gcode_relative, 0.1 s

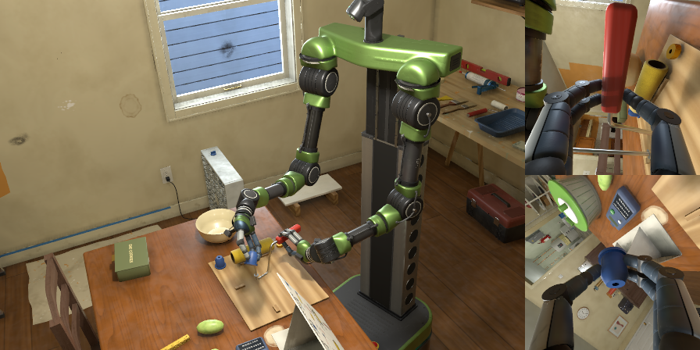R 679 13 1025, 41 73 -56, -70 -14 -70, 28, tips 0 -22 144, 12 23 146, -12 24 146. L 426 -105 894, 2 -100 3, 0 -3 -100, 24, tips 0 21 144, 12 -20 146, -12 -20 146. Base. Camera 1495 1147 2166, -54 -67 -51, -75 66 -8

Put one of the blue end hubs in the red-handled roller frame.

T1 G91 G1 X-8.1 Y-13.2 Z5.4 A-3.5 B3.4 C4.0 S13.0
T2 G91 G1 X0.0 Y-0.4 Z-0.3 A0.0 B0.0 C0.0 S8.9
